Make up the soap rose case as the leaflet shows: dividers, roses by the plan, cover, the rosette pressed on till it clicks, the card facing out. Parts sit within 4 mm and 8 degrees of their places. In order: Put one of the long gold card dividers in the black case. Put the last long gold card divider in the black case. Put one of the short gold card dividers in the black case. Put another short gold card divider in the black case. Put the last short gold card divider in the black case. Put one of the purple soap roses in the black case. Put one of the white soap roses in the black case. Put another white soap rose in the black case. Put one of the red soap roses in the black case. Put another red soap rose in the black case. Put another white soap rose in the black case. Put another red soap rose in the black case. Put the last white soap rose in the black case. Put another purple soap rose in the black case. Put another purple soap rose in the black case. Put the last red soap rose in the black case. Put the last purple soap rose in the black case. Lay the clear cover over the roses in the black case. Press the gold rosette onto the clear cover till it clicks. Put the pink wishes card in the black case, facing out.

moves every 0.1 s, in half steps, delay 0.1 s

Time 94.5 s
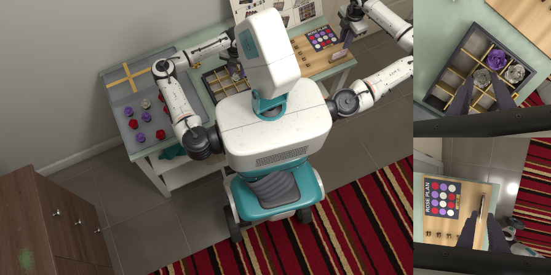C566 R609834495499600500539500408022e650769432 L497851474499600500593501464040e433778435

hold
hold
hold
L500498500
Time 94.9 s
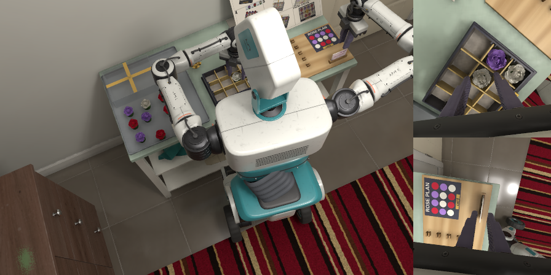C566 R609834495499600500539500408022e650769432 L497851474499600500593501464046e433778435

L500480500e498480500
L494460497e492472497
L468450484
L437454471500500500510
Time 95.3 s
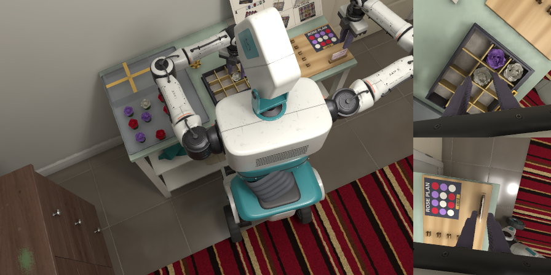C566 R609834495499600500539500408022e650769432 L496846474499600500593501464046e433775435

L416468460
L405486453
L401496453
L401500453e420496423
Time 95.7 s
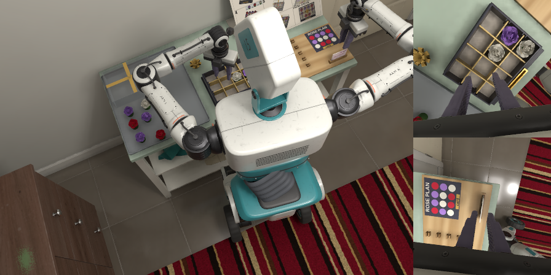C566 R609834495499600500539500408022e650769432 L480839466500600501593501464047e417772425

L399500452e427496417
L399500450e433502412
L401502451e442504409
L401506453e450502406
